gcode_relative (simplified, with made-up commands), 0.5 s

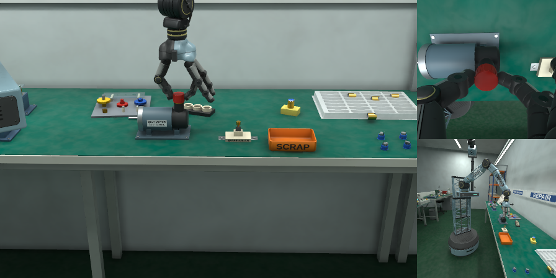R 710 324 136, 0 0 -100, 82 -58 0, 29, tips 0 -27 175, 30 102 173, 0 25 177, -30 103 173. Base. Camera 27 -1075 681, 45 79 -41, 87 -49 -1

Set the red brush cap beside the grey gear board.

G91 G1 X-0.3 Y0.7 Z0.5 A-0.1 B-0.6 C57.1 S14.0
M100 (index) 0.0 -6.0 2.6
